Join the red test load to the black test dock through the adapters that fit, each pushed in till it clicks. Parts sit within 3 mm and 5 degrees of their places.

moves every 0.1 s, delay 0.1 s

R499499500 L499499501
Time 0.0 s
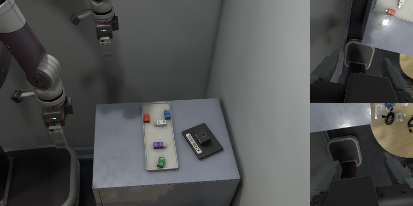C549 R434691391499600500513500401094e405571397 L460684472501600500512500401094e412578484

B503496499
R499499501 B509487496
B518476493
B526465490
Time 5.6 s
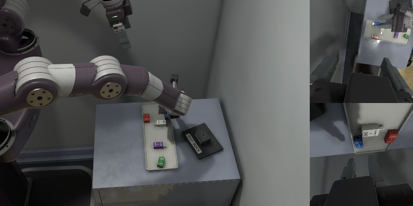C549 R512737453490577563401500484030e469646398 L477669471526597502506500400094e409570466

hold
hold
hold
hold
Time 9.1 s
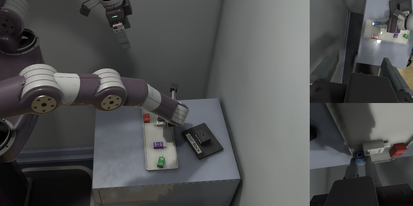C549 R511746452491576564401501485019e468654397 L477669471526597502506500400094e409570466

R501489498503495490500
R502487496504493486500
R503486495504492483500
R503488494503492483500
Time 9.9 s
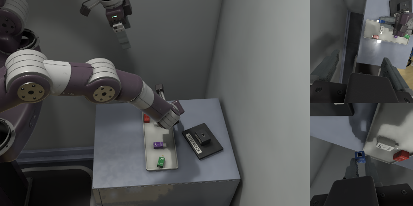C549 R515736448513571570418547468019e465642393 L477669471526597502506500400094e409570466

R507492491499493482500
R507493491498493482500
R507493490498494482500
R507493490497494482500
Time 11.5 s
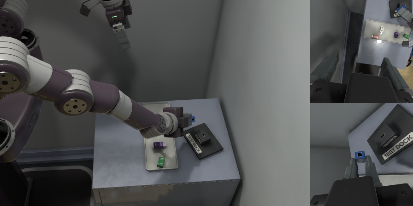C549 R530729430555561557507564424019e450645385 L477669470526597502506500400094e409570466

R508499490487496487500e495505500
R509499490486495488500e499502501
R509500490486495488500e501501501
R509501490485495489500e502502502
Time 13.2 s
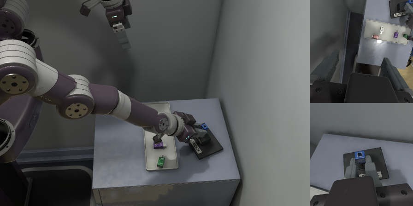C549 R540734422569565533543501410019e451651388 L477669470526597502506500400094e409570466

R499501499
R499500499
hold
hold
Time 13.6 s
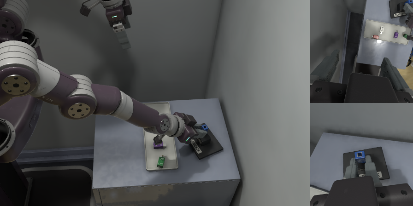C549 R540735422568565534544501410019e451651388 L477669470526597502506500400094e409570466

R499500500
hold
R499501500
R499501500
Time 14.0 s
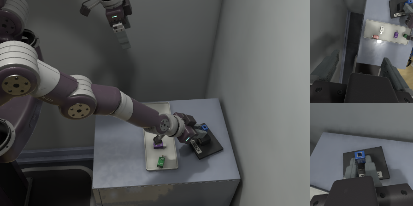C549 R540735422568565534544501410019e451651388 L477669470526597502506500400094e409570466

R499502500
R499502499
hold
hold
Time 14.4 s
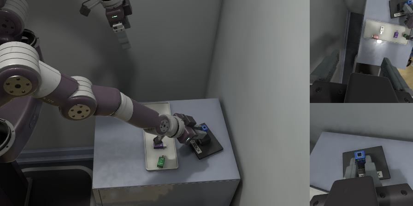C549 R540736422568565534544501410019e451652388 L477669470526597502506500400094e409570466

R499503500499501501500
R498506500498502501500
R499506501
R499506500500500501500
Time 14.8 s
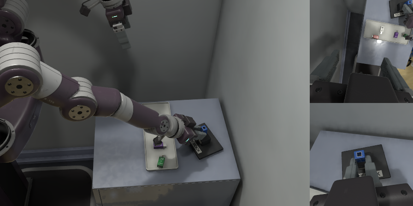C549 R540738422568566532542500409019e450654388 L477669470526597502506500400094e409570466

R499507500
R499509500499500501500
R499509500
hold
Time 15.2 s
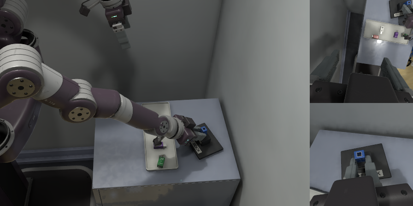C549 R540739422568566532542500409019e451655388 L477669470526597502506500400094e409570466

R501500500500500500500
hold
hold
hold
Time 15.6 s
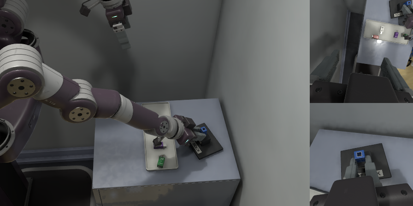C549 R540739422568566532542500409019e451655388 L477669470526597502506500400094e409570466

hold
R500499500
hold
hold
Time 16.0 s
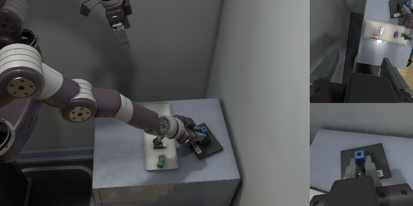C549 R540739422568566532542500409019e451655388 L477669471526597502506500400094e409570466

hold
R500499500500500500514
R500499500500500500510
hold
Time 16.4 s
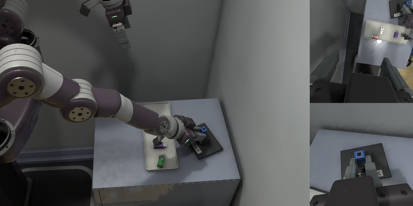C549 R540739422568566532542500409033e451655388 L477669470526597502506500400094e409570466

hold
hold
R502498501500500499500
R504496502
R505495502500500499500
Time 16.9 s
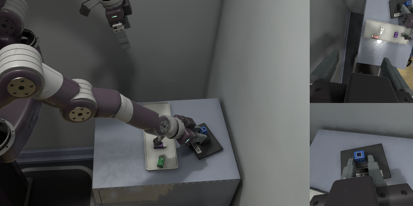C549 R541738423568566532542500409029e451655388 L477669470526597502506500400094e409570466

R502497501500500499500
R501496500
hold
hold
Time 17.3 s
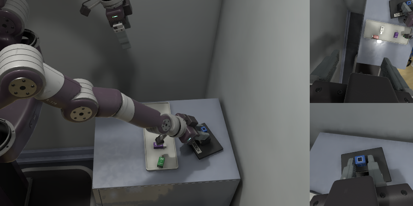C549 R542737423569565532542500409029e451655388 L477669470526597502506500400094e409570466

R499500500500500500471
hold
hold
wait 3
R500502500498501501500
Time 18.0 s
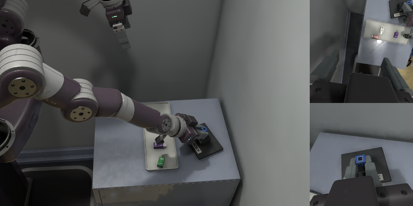C549 R542737423569565532542500409020e451655388 L477669470526597502506500400094e409570466

R501505501497503502500
R501508500498502502500
R501510500
R500510500
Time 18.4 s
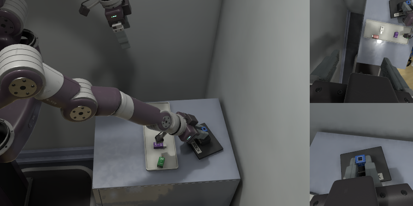C549 R542738423568567529540498408020e452656390 L477669470526597502506500400094e409570466

hold
R500507500
R501504500499500501500
R501501500500500500500
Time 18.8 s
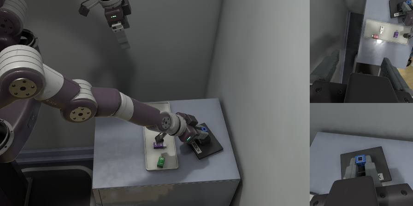C549 R542738423569567529540498408019e451656389 L477669470526597502506500400094e409570466

R501498500
hold
hold
R501498500500500499515
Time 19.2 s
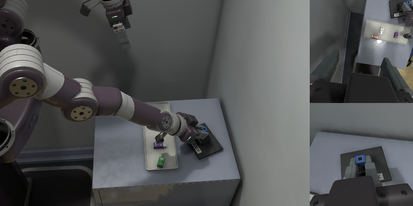C549 R542738423568567529540498409019e451656389 L477669470526597502506500400094e409570466

R501498500500500499511
hold
hold
R498497499
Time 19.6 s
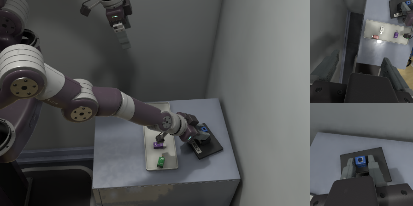C549 R542738423569567529540498409030e451656389 L477669471526597502506500400094e409570466

R495494498502499500500
R492491498505498500500
R488489498510496501500
R484487499514493503500
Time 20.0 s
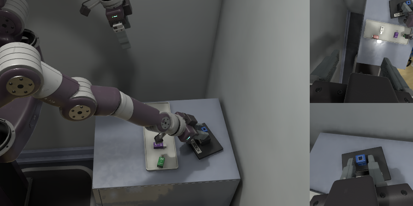C549 R540735423568565534542503409030e451650387 L477669471526597502506500400094e409570466

R482487501514491507500
R480489504513490511500
R478492506510491514500
R478494508507491516500
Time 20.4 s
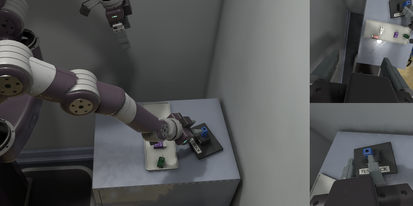C549 R532730424555563554551526418030e457639383 L477669470526597502506500400094e409570466

R478496509503492518500
R478498510500494519500
R479500512497496519500
R480502513495497519500
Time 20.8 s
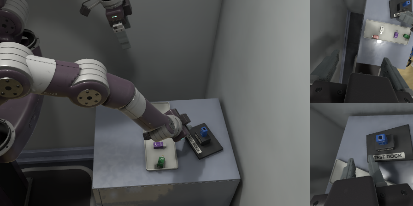C549 R523729428532572561549542424030e463632385 L477669470526597502506500400094e409570466

R481503513492499518500
R482505513490500516500
R483506513488502514500
R483507513487504513500
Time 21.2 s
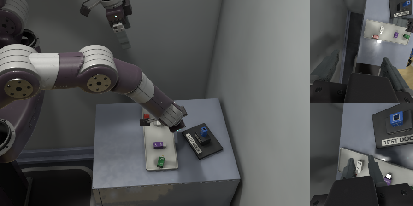C549 R516731434512585551538544419030e466628393 L477669470526597502506500400094e409570466

R484508513486505511500
R485510512484506509500
R487512511484507507500
R488513510484508505500
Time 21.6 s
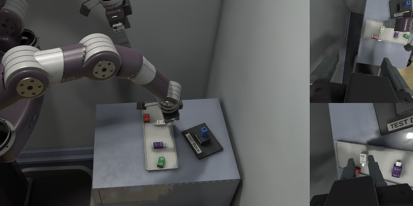C549 R510735440500595531525530408030e465630403 L477669471526597502506500400094e409570466

R490514508483509502500
R493514505484509500500
R496512503487508499500
R498509501490507499500
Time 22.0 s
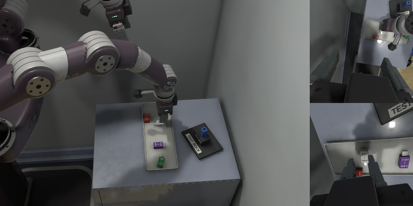C549 R506742443499600507513507401030e462638413 L477669471526597502506500400094e409570466

R499505499494504499500
hold
hold
hold
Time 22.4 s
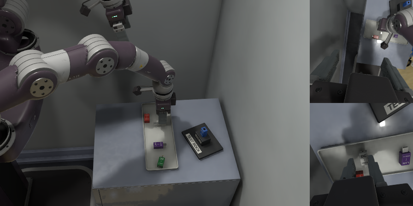C549 R506744443500600500508499400030e462641414 L477669471526597502506500400094e409570466

hold
R499503497500499500500
R499507494
R499510495
R499512498
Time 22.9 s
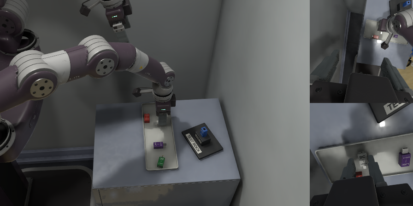C549 R506746442500600499509499400030e462643414 L477669471526597502506500400094e409570466

R500510499
R500507499
hold
R499500500
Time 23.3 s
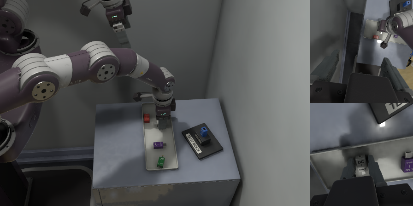C549 R506750442500600499509499400030e462646414 L477669471526597502506500400094e409570466

R499499500500500500470
hold
hold
hold
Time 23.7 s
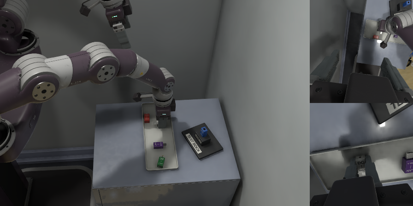C549 R506750442500600499509499400020e462647414 L477669471526597502506500400094e409570466

hold
R499499499
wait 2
R499497499501497500500
R499495499501494500500
R499493499500489500500
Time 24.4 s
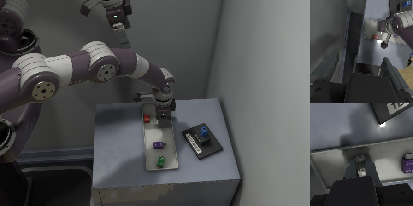C549 R506750442500600500513500401020e462645414 L477669471526597502506500400094e409570466

R498492498499485500500
R497491497500483500500
R496492497500482500500
R496492496500482500500
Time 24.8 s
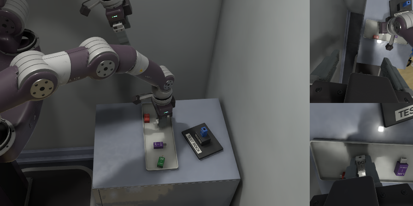C549 R505746441500600500537500407020e462641413 L477669471526597502506500400094e409570466

R495493495500482500500
R495495494500482500500
R494496494500482500500
R494497494500482500500
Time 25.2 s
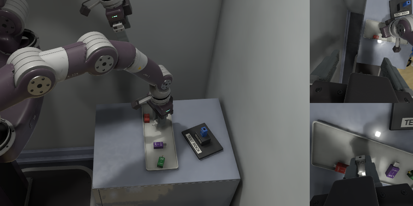C549 R503744439500600500562500421020e462637413 L477669471526597502506500400094e409570466

R494499494499482500500
R494500494499482500500
R494501495500483500500
R494504495500483500500
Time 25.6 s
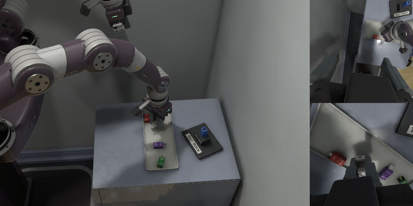C549 R501745436500600500581500441020e461635412 L477669471526597502506500400094e409570466

R495505495500482500500
R497505496500482499500
R497506497500482499500
R497506498500482500500
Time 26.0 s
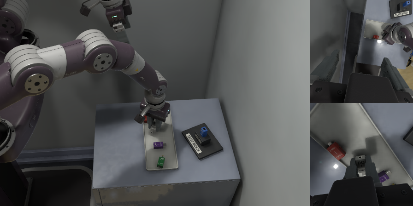C549 R499747435500600500594500466020e462636412 L477669471526597502506500400094e409570466

R498506499500483500500
R499505499500486500500
R499503499500489500500
R499501499500494499500
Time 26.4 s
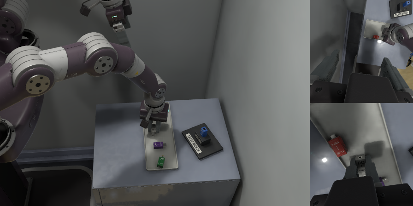C549 R499750435500600500599500487020e462638412 L477669471526597502506500400094e409570466

hold
hold
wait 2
R500500499
R500501499
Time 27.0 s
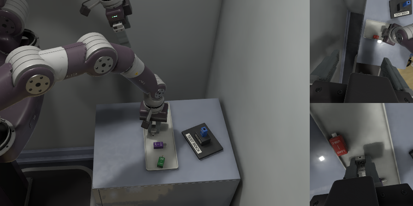C549 R499750435501600500599499489020e462638412 L477669471526597502506500400094e409570466

R499499499
hold
R500499500
hold
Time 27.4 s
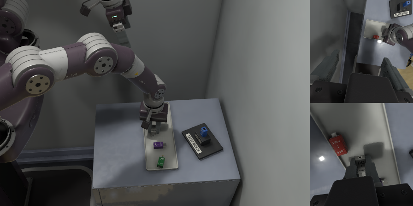C549 R499750435501600500599499489020e462638412 L477669471526597502506500400094e409570466

hold
hold
R499499499500500500514
R499499499500499500513
hold
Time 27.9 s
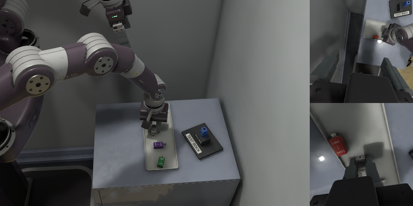C549 R499750435501600500599499489033e462638412 L477669471526597502506500400094e409570466

R499491500501501500500 L501504496499498501500
R499479500501504500500 L503511492497494503500
R499467497501509499500 L506518488496489505500
R498458495502514498500 L509523485494486506500
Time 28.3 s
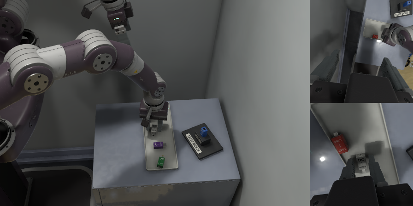C549 R499744435501600501599499485033e461630411 L479672469522598501512498401094e415572466

R497453491503517498500 L510526483493485506500
R495453486503519498500 L510527483493485506500
R494455480502519498500 L510527482493485506500
R493458475502518498500 L510527482493484506460
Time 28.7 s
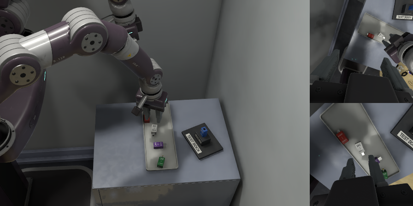C549 R498725430506600504591496460033e455610405 L483684462512599495535491407094e430579465

R492460472502518498500 L510527483493484506460
R491462469502519499500 L510527483493485506460
R491463467502519499500 L509528483493485506461
R491465466502518498500 L509528483493484506500
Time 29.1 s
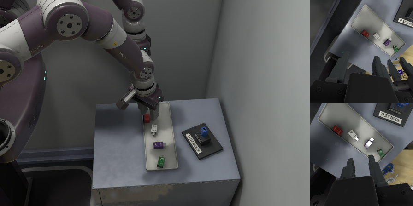C549 R495707418511599506577495436033e447593395 L488697454504599487557487419038e442589463

R490466465502518498500 L510528484493484506500
R490467465502518498500 L510527484492485506500
R490467464502519498500 L510528484492484506500
R490467463502519498500 L510528485493484506500
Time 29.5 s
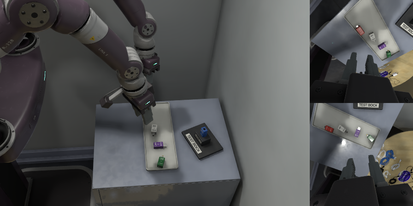C549 R491693403517598506556495417033e436581384 L493709447497597477576487436022e453601462

R490468463502519498500 L509528485493484506500
R489468463502518498500 L509528485493484506500
R489470464502518498500 L509529486492484506500
R491472467502519498500 L509529486492484506500
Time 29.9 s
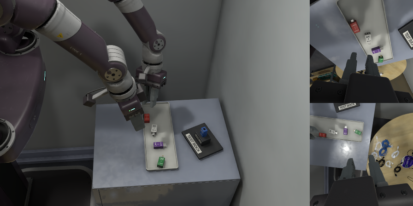C549 R486679388523597505531498405033e422573375 L497722440493594466590491457022e461615462

R492476472502517499500 L508528488493484506500
R494482478501514499500 L508527490493484506500
R496489486500509499500 L505523493493486505500
R498495494 L503518496495488504500
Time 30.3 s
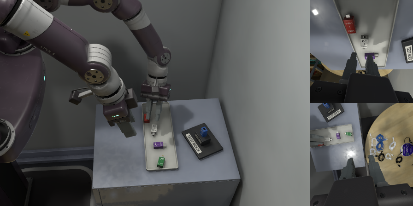C549 R483670377526596502508500400033e414569372 L500735435492589455598498480022e465629463

L502510498497492502500
R499499500 L500503499
L499500500
hold
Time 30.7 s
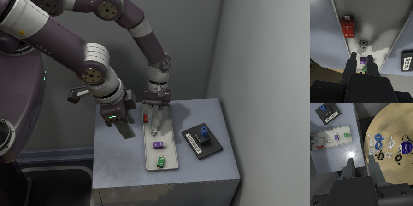C549 R483669376526597502507500400033e414569372 L501739434494587451599500489022e466632464

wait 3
L500499501
R499499501
hold
hold
